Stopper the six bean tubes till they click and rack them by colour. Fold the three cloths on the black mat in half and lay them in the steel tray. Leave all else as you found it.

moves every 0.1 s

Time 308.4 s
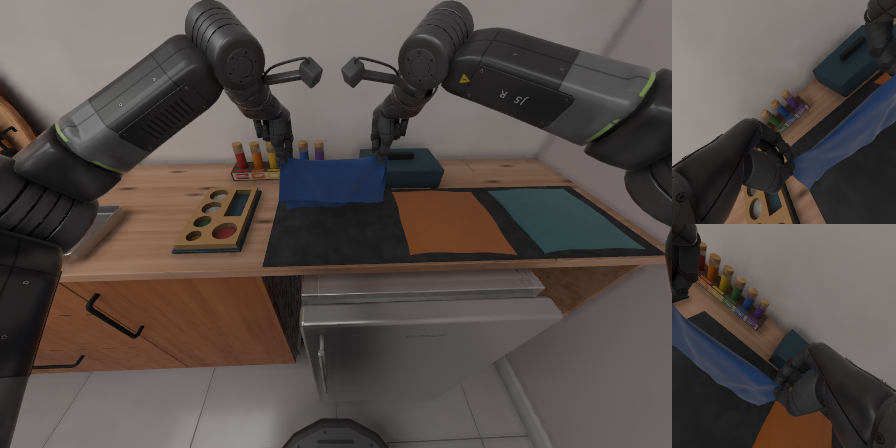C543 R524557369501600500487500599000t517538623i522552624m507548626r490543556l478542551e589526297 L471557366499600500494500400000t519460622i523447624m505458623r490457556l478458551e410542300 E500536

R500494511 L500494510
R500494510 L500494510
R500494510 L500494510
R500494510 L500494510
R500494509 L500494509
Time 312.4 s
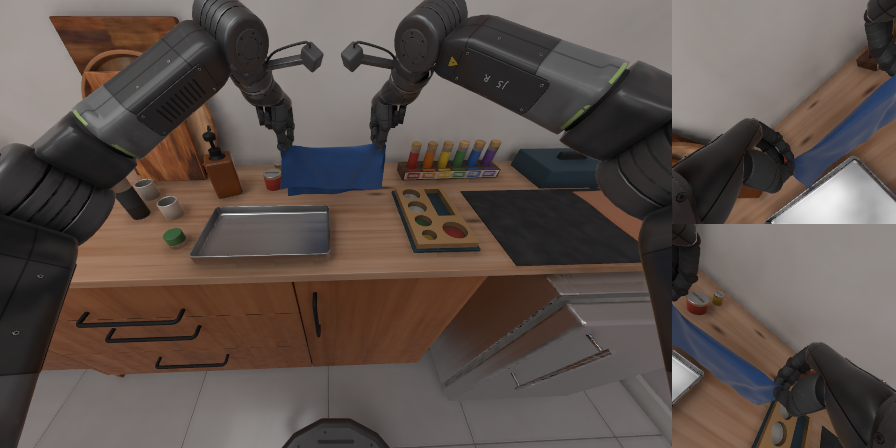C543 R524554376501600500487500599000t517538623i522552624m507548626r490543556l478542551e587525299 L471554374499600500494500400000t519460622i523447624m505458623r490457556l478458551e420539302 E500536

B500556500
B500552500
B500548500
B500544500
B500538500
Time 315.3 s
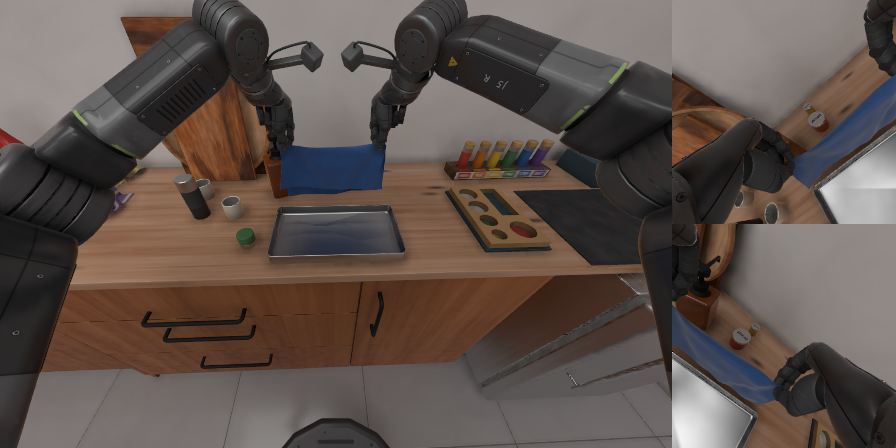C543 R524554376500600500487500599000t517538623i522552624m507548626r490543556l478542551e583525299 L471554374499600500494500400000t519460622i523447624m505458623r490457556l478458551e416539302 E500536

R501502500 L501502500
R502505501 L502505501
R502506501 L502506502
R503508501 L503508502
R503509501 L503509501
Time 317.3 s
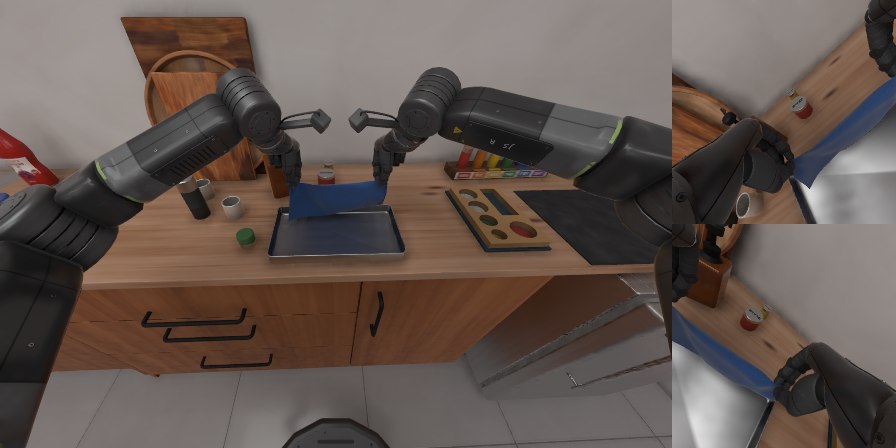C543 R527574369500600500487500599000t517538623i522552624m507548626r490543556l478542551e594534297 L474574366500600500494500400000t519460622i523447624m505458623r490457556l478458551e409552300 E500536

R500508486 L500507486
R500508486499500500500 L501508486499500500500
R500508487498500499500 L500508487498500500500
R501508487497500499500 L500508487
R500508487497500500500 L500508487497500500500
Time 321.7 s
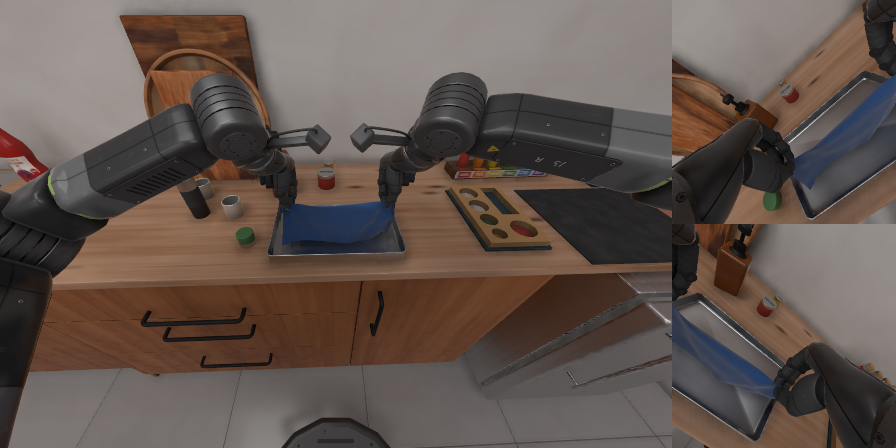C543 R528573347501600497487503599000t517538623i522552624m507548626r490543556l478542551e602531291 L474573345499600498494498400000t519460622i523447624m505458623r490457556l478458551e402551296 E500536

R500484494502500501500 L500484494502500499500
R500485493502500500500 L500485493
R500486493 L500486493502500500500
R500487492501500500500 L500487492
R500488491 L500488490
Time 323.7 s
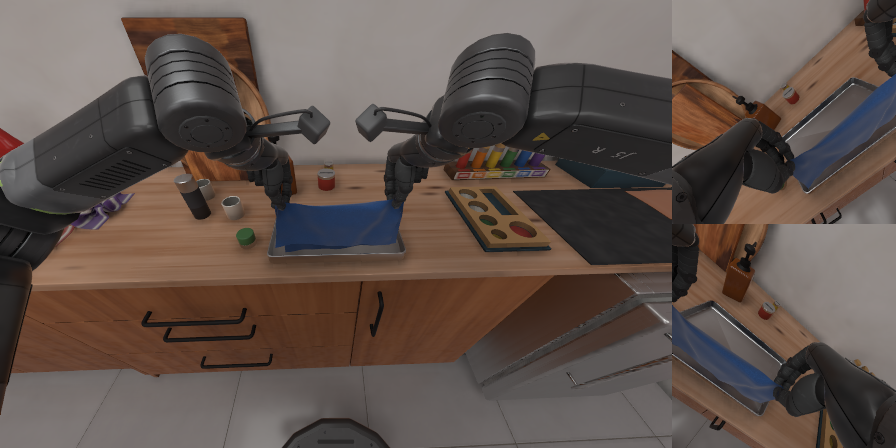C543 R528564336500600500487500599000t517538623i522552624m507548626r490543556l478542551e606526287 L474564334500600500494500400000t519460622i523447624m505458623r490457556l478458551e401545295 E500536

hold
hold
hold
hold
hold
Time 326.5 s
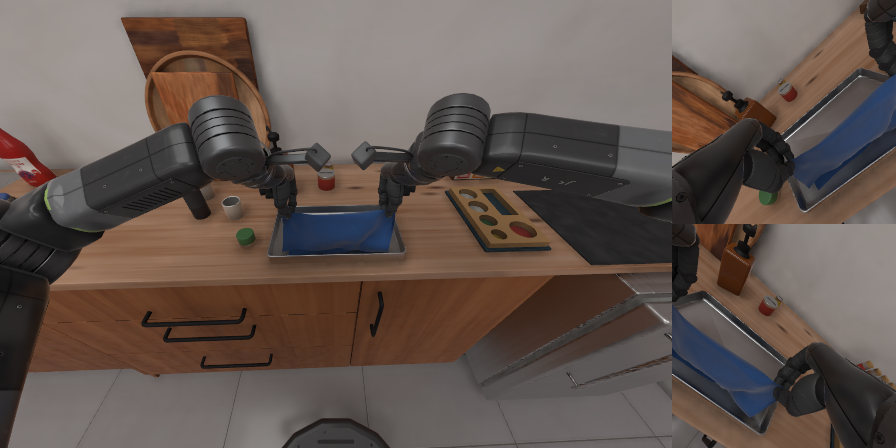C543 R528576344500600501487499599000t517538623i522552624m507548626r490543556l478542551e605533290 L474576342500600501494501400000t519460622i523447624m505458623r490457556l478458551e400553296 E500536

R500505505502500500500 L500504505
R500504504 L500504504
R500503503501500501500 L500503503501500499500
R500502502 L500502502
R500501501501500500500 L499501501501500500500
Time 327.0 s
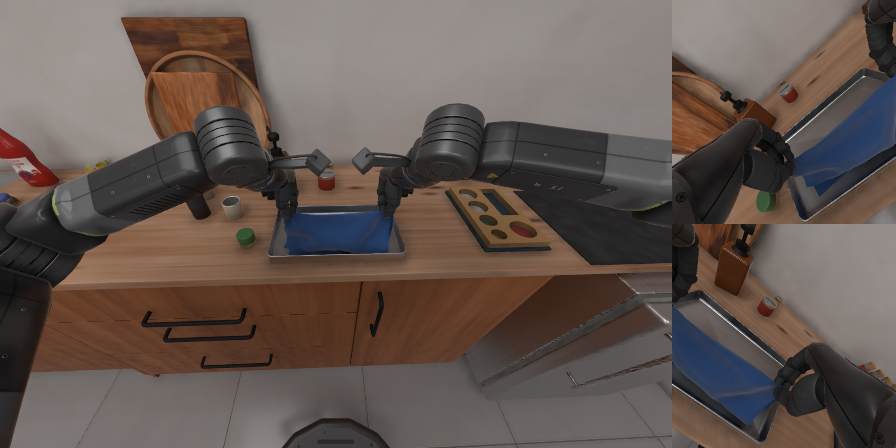C543 R528579347499600503487497599000t517538623i522552624m507548626r490543556l478542551e605534291 L474578344500600503494503400000t519460622i523447624m505458623r490457556l478458551e400555295 E500536

hold
hold
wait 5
R500500500 L500500500
R500501501 L500501501501500500500
R500502502501500500500 L500502502
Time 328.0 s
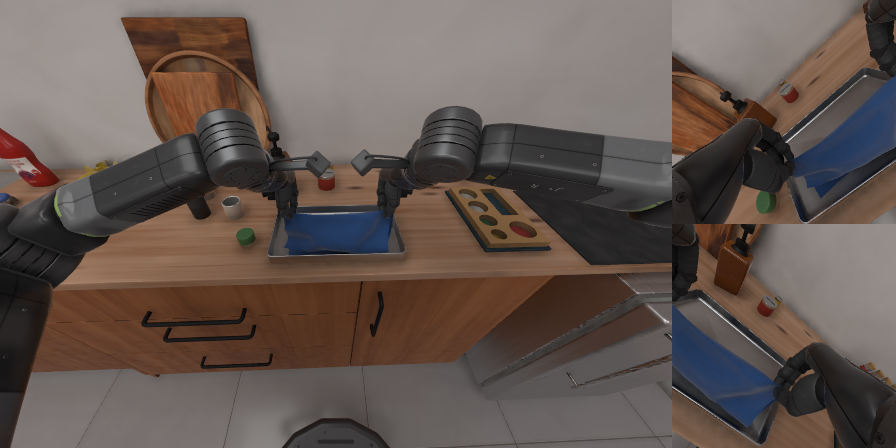C543 R527579347500600503487497599000t517538623i522552624m507548626r490543556l478542551e605535291 L474579345500600504494504400000t519460622i523447624m505458623r490457556l478458551e400555295 E500536

R500503503 L500503503501500500500
R500505504502500501500 L500505505502500500500
R500506505502500501500 L500506506
R500507505503500500500 L500507506502500500500
R500506506503500500500 L500506506503500499500
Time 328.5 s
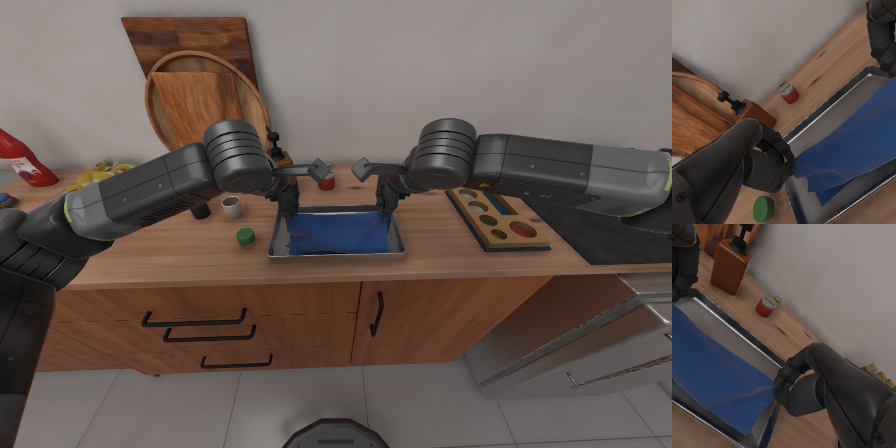C543 R527582350499600507487493599000t517538623i522552624m507548626r490543556l478542551e605537291 L474582348500600506494506400000t519460622i523447624m505458623r490457556l478458551e400557295 E500536

R500507505503500500500 L500507506503500499500
R500507505e499501501 L499507506503500500500
R500507505503500500500 L500507506503500500500
R500506506503500501500 L500506507503500500500
R500507505503500501500 L500507507503500500500
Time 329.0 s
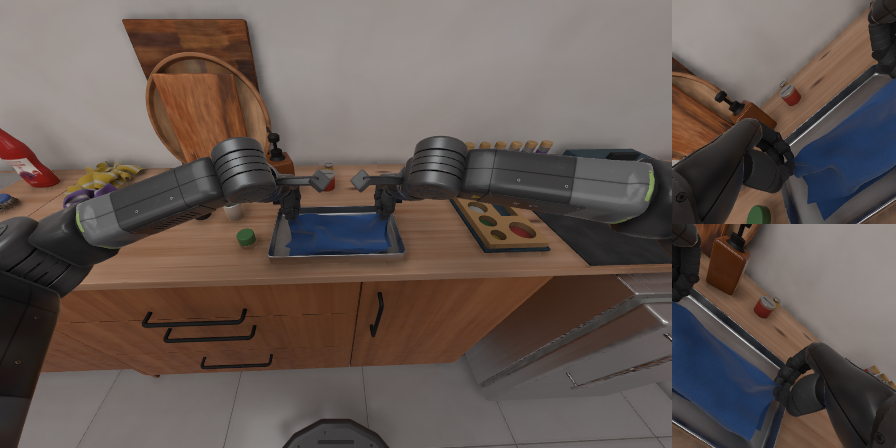C543 R527587354498599511487489599000t517538623i522552624m507548626r490543556l478542551e605538292 L474586352500599511494511401000t519460622i523447624m505458623r490457556l478458551e400560295 E500536

R500507506503500501500 L500507507503500500500
R500507506504500500500 L500507506504500499500
R500506505503500500500 L500506506504500499500
R499506505503500500500 L499506506504500500500
R500506506504500500500 L499507506503500500500e499502500
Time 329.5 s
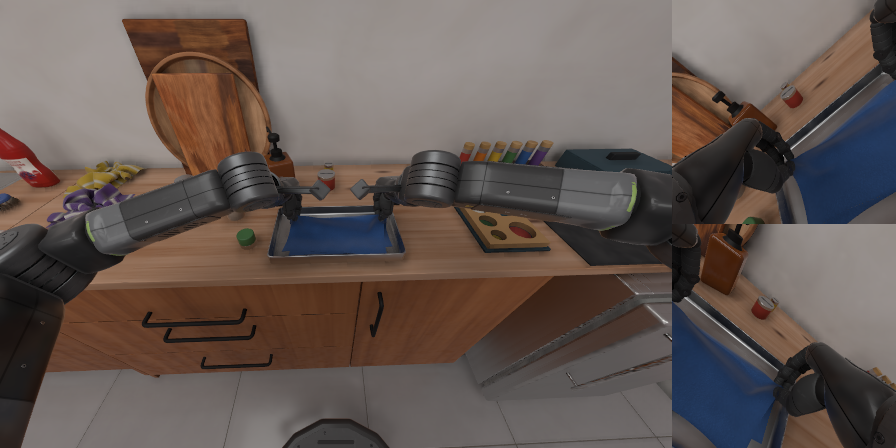C543 R527590357498599516488484598000t517538623i522552624m507548626r490543556l478542551e604541293 L474590356501599517494517402000t519460622i523447624m505458623r490457556l478458551e399562295 E500536

R500507506504500501500 L500507506504500500500
R500507505504500501500 L500506507504500499500
R500506505504500501500 L500506506504500499500
R500506505504500500500 L499507506504500500500
R500506505505500500500 L500506506505500500500
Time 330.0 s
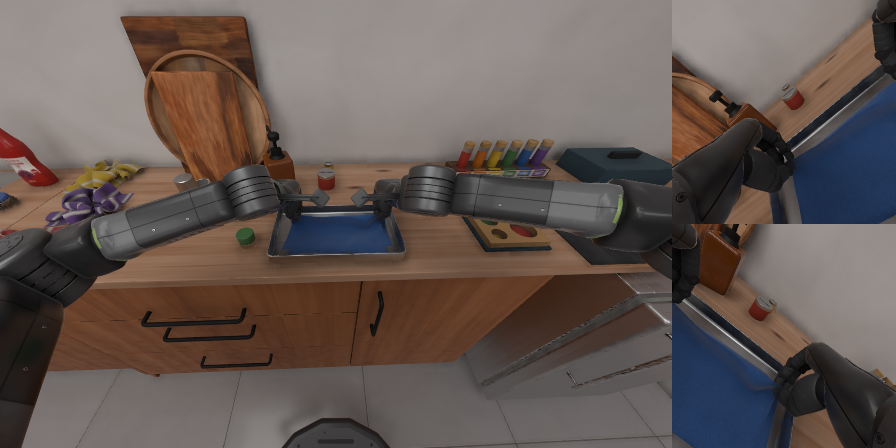C543 R527593360497597523488477597000t517538623i522552624m507548626r490543556l478542551e605544293 L474593359501597523494523403000t519460622i523447624m505458623r490457556l478458551e399564294 E500536

R499506505505500500500 L500505507505500500500
R500505505504500501500 L500505506504500499500
R500504504504500501500 L500504505504500499500
R500503503 L499503504
R500502502503500500500 L500502503503500500500
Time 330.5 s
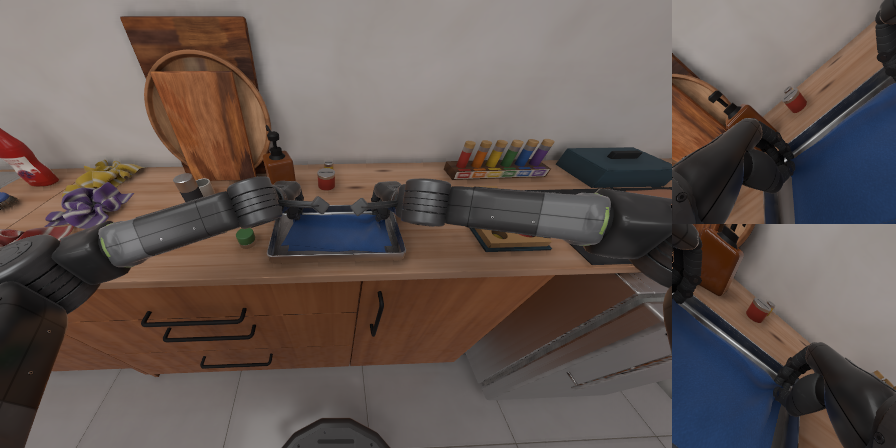C543 R527596363496596529488471595000t517538623i522552624m507548626r490543556l478542551e605547293 L474596363502596529494529405000t519460622i523447624m505458623r490457556l478458551e399567293 E500536

R500501502 L499502502
R500501501502500500500 L500501501502500500500
L500500500
hold
R500499499
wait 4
R500500499t501522491i499491496m498488493r500500501l500500501 Lt499483493i498509497m499506496r500500501
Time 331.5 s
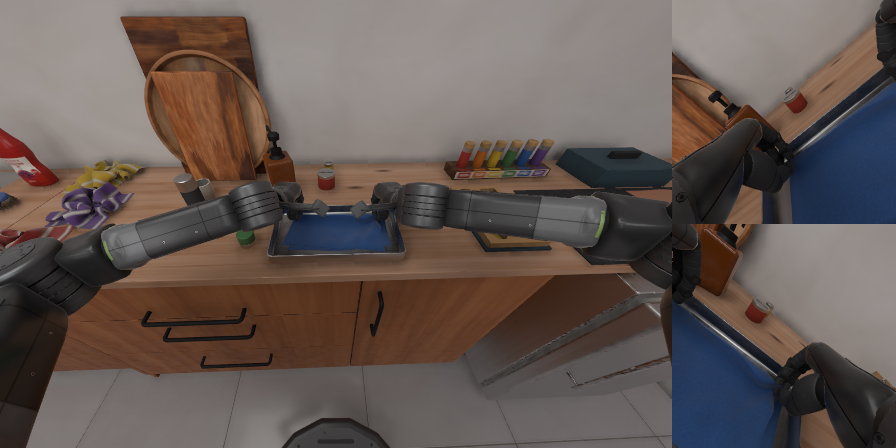C543 R527597364496595531488469594000t517538623i522552624m507548626r490543556l478542551e605548294 L474597363502595531494531405000t519460622i523447624m505458623r490457556l478458551e399568293 E500536

R500500498t500511496i500499499m499499497r500499504 L500500498t498493497i499502499m500495499r500501502l500500502
Rt499498500i501508501m500511499r500498508l500499504 Lt497505502i500494501m501484502r500502507l501503505
R500500497t498492501i500510501m500514500r500499506l501498505 L500500498t496510503i501491501m500481503r500502508l501503507
Rt498490502i500510501m500514501r500500503 L500500498t495512503i501492501m500482503
Rt499494501i500505500m500507500r500500502l500500502 L500500497t498506501i501496501m500492501r500501503l500500504
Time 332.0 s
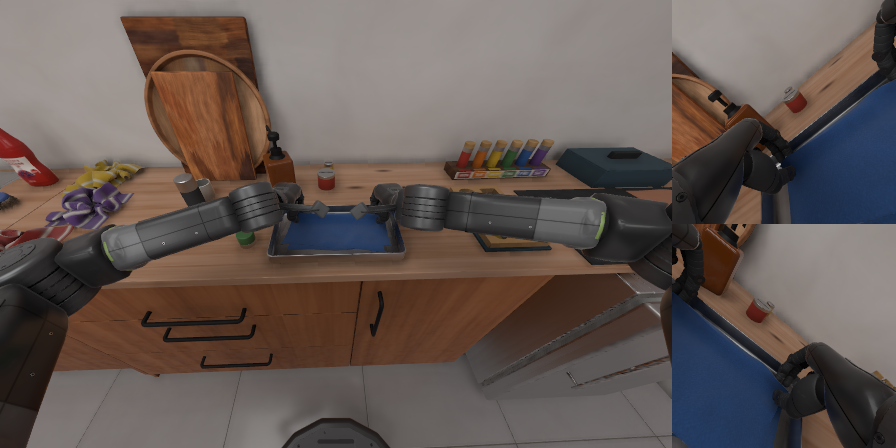C543 R527597363496595531488469594014t515533624i523562625m506562625r490541563l478540556e605548294 L474597363502595531494531405015t515468624i524438625m506439625r490460564l479461558e398568293 E500536

R500499498i500501500m500501500r500500502l500500502 Li500499500m500498500r500500502l500500502
L500498498
R500498498r500499501 L500498498m500501500
R500497499r500499501l500500501 L500497498t500499500
R500495499 L500496499
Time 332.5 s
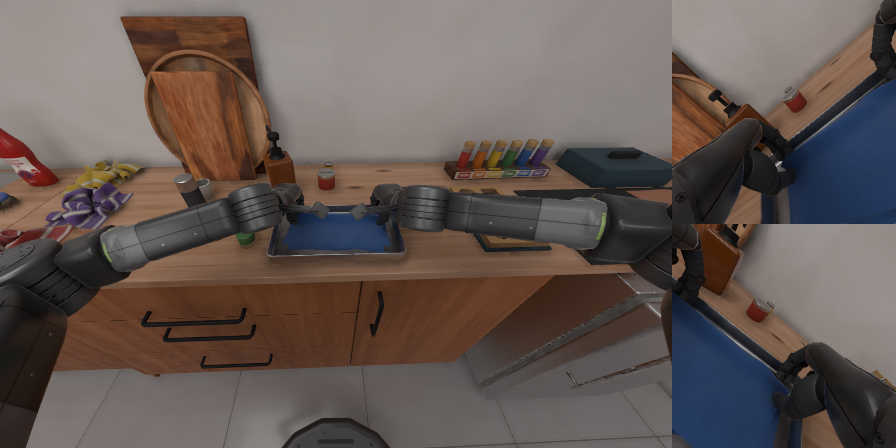C543 R527597363496595531488469594017t515531624i523563625m506563625r490540566l478540558e605548293 L474597362502595531494531405018t515470625i524437625m506437625r490460566l478461560e398568293 E500536

R500493499 L500493499
R500491498 L500490499
R500489498l501499501 L500488498
R500486497 L500487497
R500485496 L500486495
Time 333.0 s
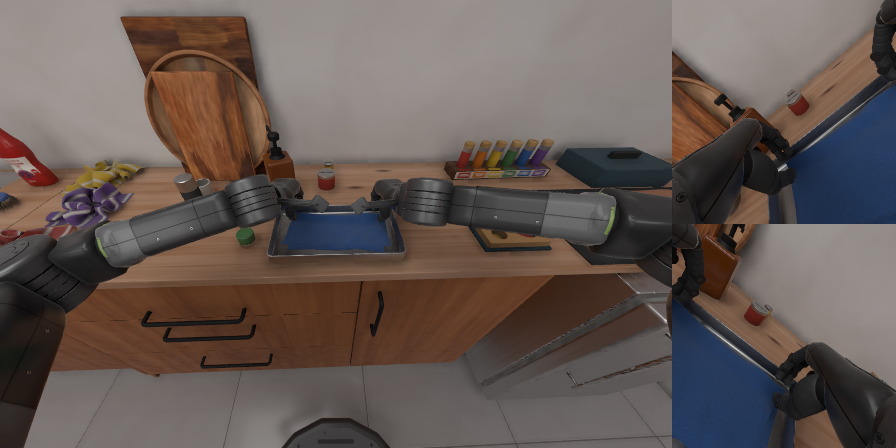C543 R527593362496595531488469594017t515531624i523563625m506563625r490540566l479539559e605546293 L474593362502595531494531405017t515469624i524437625m506437625r490460566l478461560e398566293 E500536

R500485495 L500485495
R500487494 L500486494e498490500
R500490494 L500490495
R500492495 L500493495
hold
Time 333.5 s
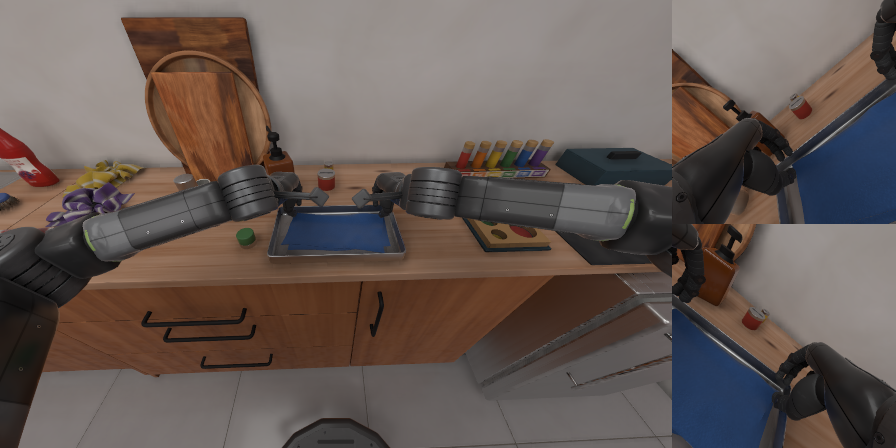C543 R527588360496595531488469594017t515531624i523563625m506563625r490540566l479539560e606544292 L474588360502595531494531405017t515469624i524437625m506437625r490460566l478461560e398563294 E500536

L500497498
hold
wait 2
R498499495499499500500 L499500496499500500500
R496500491498498500500 L498501492497501500500
R494502488496498500500 L498503489496502501500
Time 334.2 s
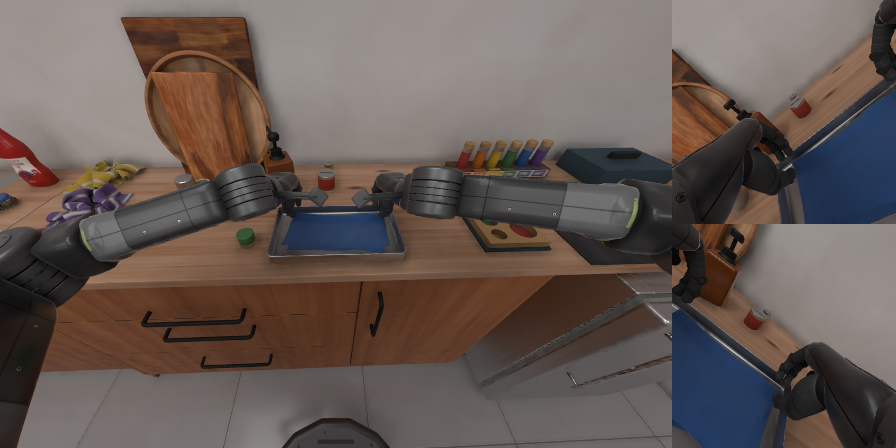C543 R527588359496596529487470595017t515531624i523563625m506563625r490540566l479539560e606543292 L474588359502596530494530405017t515469624i524437625m506437625r490460566l478461560e397563293 E500536

R493503486496498499500 L498504488496502501500
R494505486496498499500 L498506488496502501500
R495506487 L498507489
R498508489498499500500 L499509490498501500500
R499509490e502501499 L501509491
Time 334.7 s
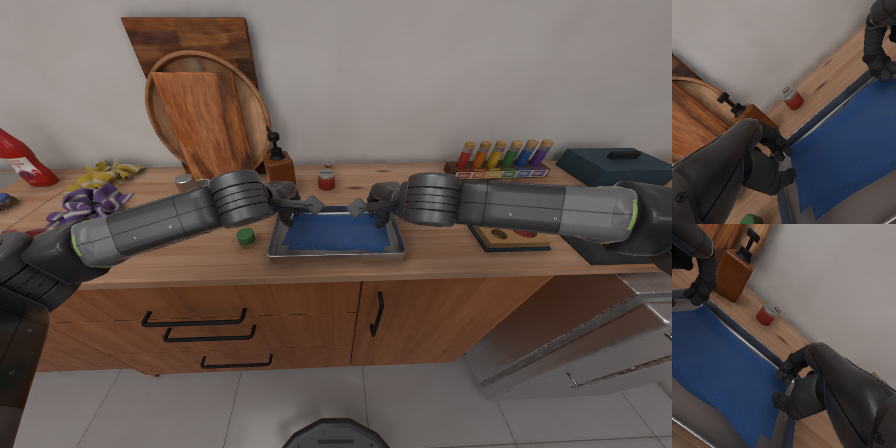C543 R524591353496597524484475596017t515531624i523563625m506563625r490540566l479539560e606544292 L473591353502597524491524403017t515469624i524437625m506437625r490460566l478461560e395564292 E500536

R500511491 L501510492
R500512492 L500511493
R500511494 L500510495
R500508497 L500506497
L500503498
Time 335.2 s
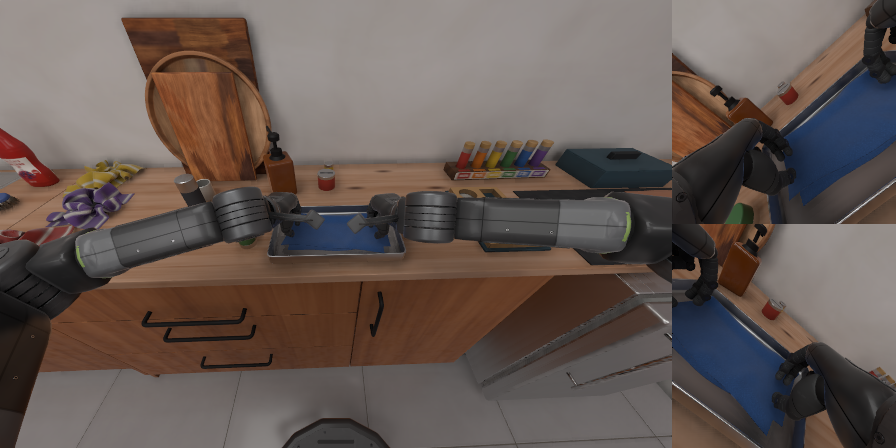C543 R524596350496597524484476596017t515531624i523563625m506563625r490540566l479539560e606546292 L473596351502597524490524403017t515469624i524437625m506437625r490460566l478461560e395566291 E500536

hold
hold
hold
R500500499 L500500499
R500502499 L500501499
R500503499 L500502499
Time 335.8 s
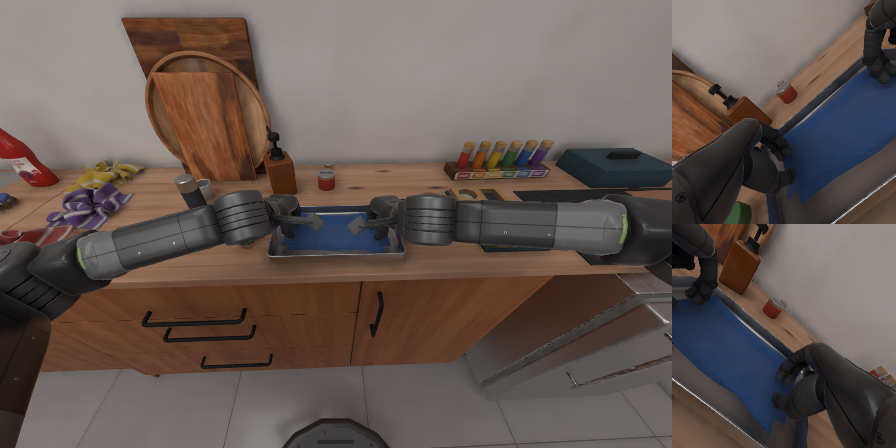C543 R524598350496597524484476596017t515531624i523563625m506563625r490540566l479539560e606546292 L473597351502597524490524403017t515469624i524437625m506437625r490460566l478461560e395567291 E500536

R500502499 L500502500
R500501499
L500501499
R500500499
hold
hold
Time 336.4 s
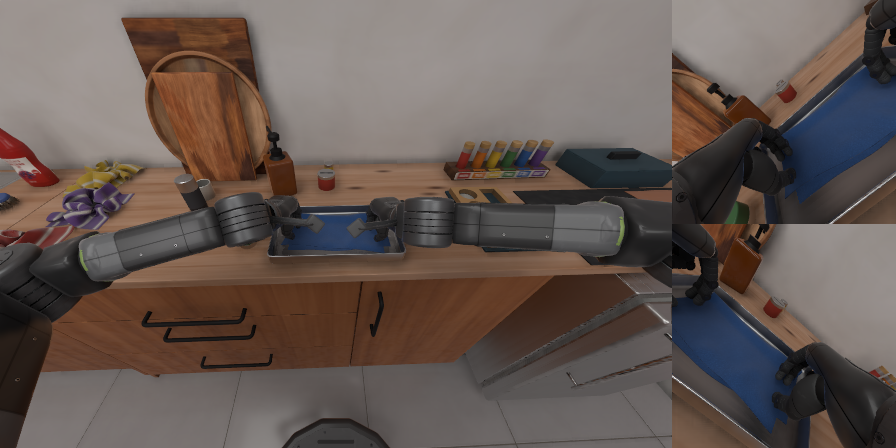C543 R524598350496597524484476596017t515531624i523563625m506563625r490540566l479539560e606547293 L473598351502597524490524403017t515469624i524437625m506437625r490460566l478461560e395568290 E500536

L500500499
R500500499
R501500500 L501500498
R502500501 L502499498t500501500
R502500502 L502499497
R502500502t500500501 L502499497
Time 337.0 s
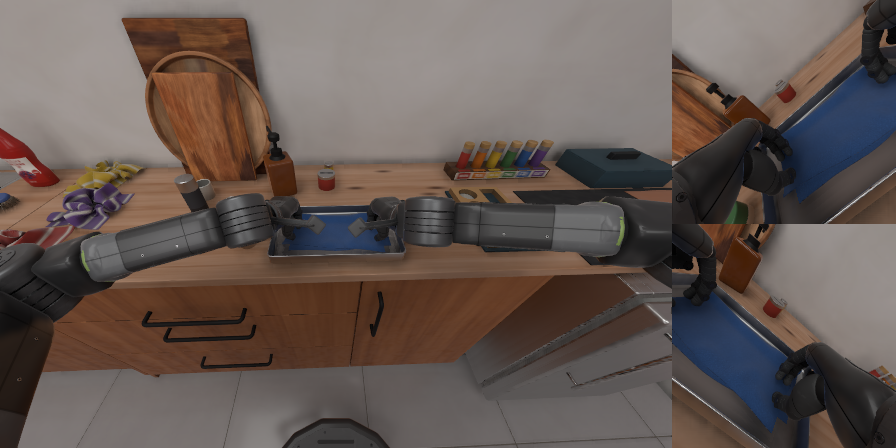C543 R525599350496597524484476596016t515531624i523563625m506563625r490540566l479539560e606547292 L474599351502597524490524403017t515469624i524437625m506437625r490460566l478461560e395568291 E500536

R502500502 L503499497
R502500502t500499501 L503499497
R503500502 L503499498
R503500502t499498500 L503499498
Rt499497500 L502499498
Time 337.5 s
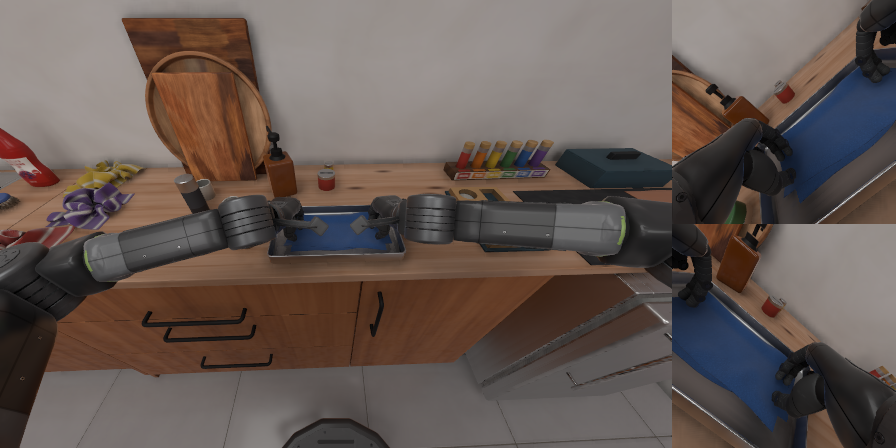C543 R526598352496597524484476596015t516532625i523563625m506563625r490540566l479539560e607547292 L475599350502597524490524403017t515469624i524437625m506437625r490460566l478461560e396568291 E500536

hold
hold
Lt501501500
Rt499497500
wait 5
Rt499498501
L501499499
Rt499497501 Lt499500500
hold
hold
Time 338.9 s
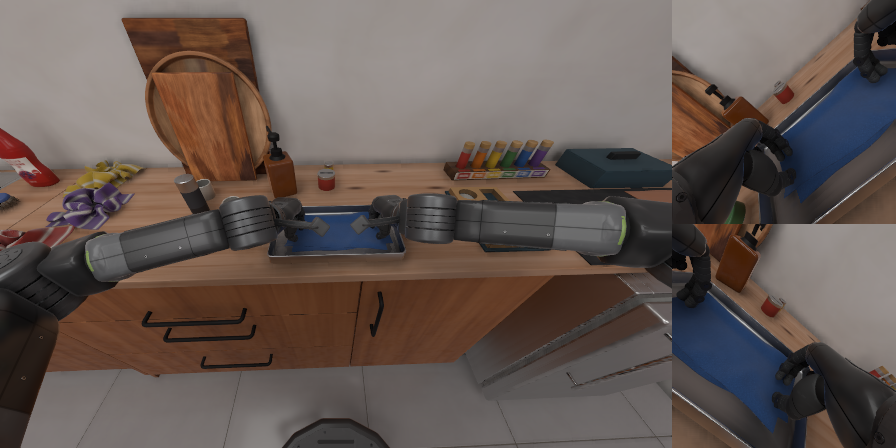C543 R526598352496597524484476596017t515531624i523563625m506563625r490540566l479539560e607547292 L475598349502597524490524403017t515469624i524437625m506437625r490460566l478461560e396568292 E500536

R500497499 L500497500
R500495499 L500494500
R500492499 L500492499
R500491499t500500501 L500491499
Rt501502500
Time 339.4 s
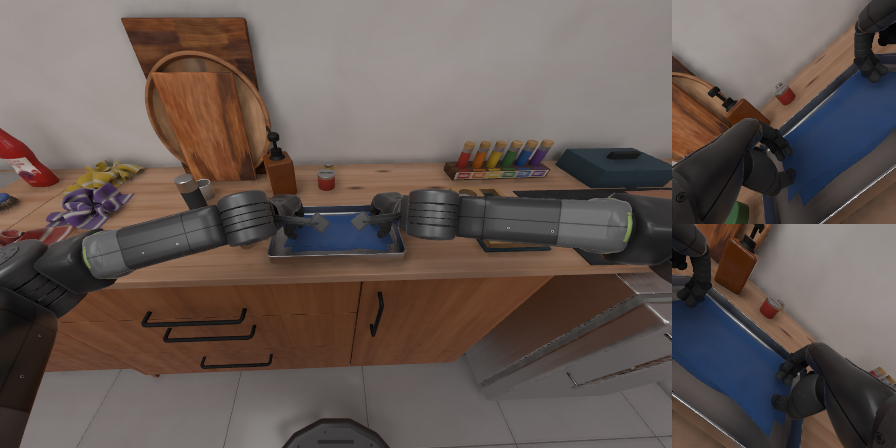C543 R526596352496597524484476596019t514529625i523563625m506563625r490540566l479539560e607546292 L475596349502597524490524403017t515469624i524437625m506437625r490460566l478461560e396567292 E500536

L500496499
hold
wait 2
R501498498499500500500t500498499i500502500m500502500 L501499498499500500500t500503500i500497500m500497500
R502498497497500499500t500492499i500508500m500508500 L501498497497500500500t500508500i500492500m500491500
R503497496495500499500t500487500i500513500m500513500 L502497496495500500500t500513500i500487500m500486500
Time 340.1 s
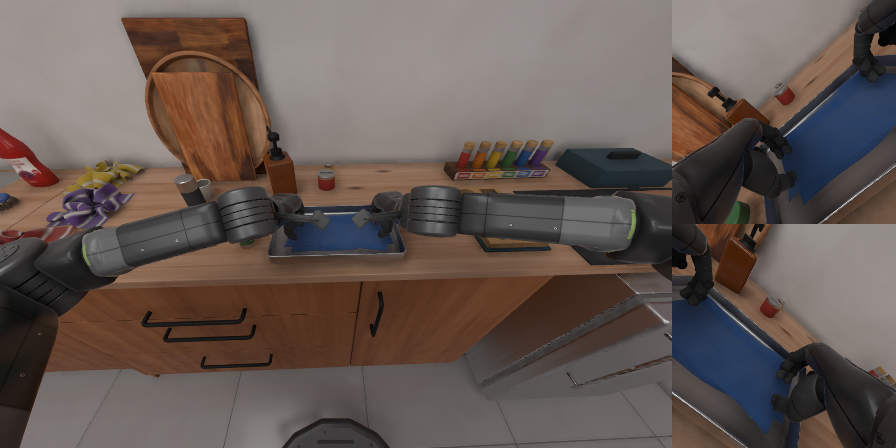C543 R526596351497598521484479596027t515526624i523568625m506568625r490540566l479539560e607545291 L476596349502598521490521403029t515475624i524431625m506431625r490460566l478461560e396567292 E500536

R503497496494500499500t500484500i500516500m500516500 L503497495494500501500t500516500i500484500m500484500
R502497496494500499500t500486500i500514500m500514500 L503498495494500501500t500514500i500487500m500487500e504493504
R502498496495500499500 L502498496495500501500
R502498497 L501499497497500500500
R502499497498500500500 L501500497498500500500
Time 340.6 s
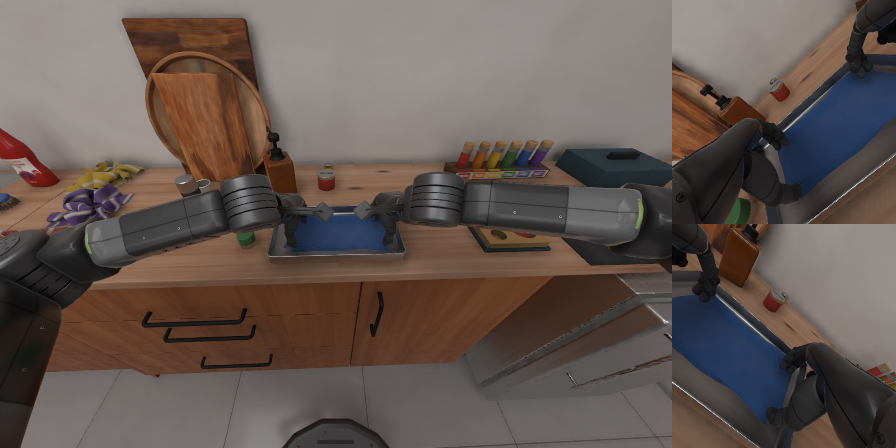C543 R528595350498599513484486598060t515510624i523584625m506584625r490540566l479539560e607544291 L476595347501599514490514401060t514491624i524416625m506416625r490460566l478461560e398564294 E500536

R501500498498500500500t500499500 L501501498
R500502499 L501502499499500500500
R500504499 L500504499
R500506499 L499505499
L499503499
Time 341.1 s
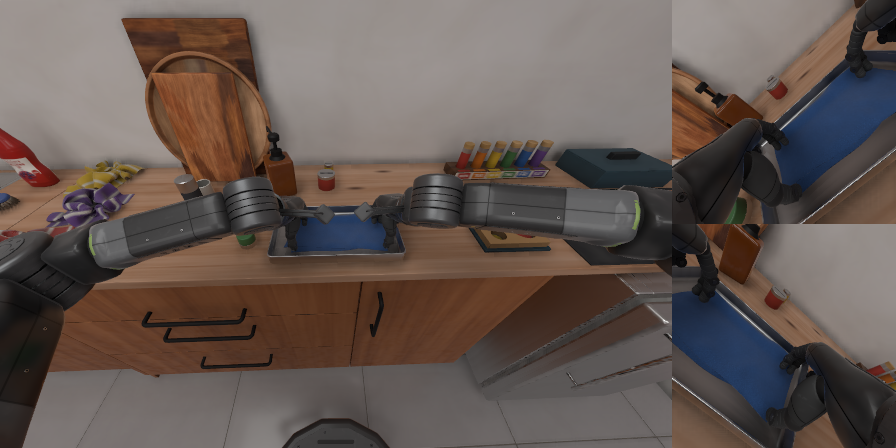C543 R528597349498599512484488598060t515509624i523584625m506584625r490540566l479539560e607544291 L477597347501599512490512401060t514491624i524416625m506415625r490460566l478461560e398565294 E500536

L500501499
hold
R500499499
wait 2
R500500499 L500500499
R500502499 L500501500
R500503499 L500503500
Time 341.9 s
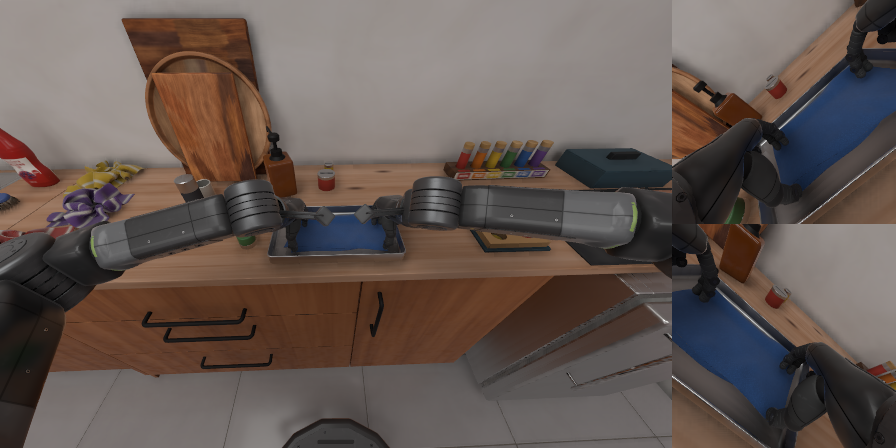C543 R528598349498599512484488598060t515509624i523584625m506584625r490540566l479539560e607545291 L477598347501599512490512401060t514491624i524416625m506415625r490460566l478461560e398566294 E500536

R500503499 L499503499
L499502499
R500502499 L499501499
Lt501500500
hold
hold
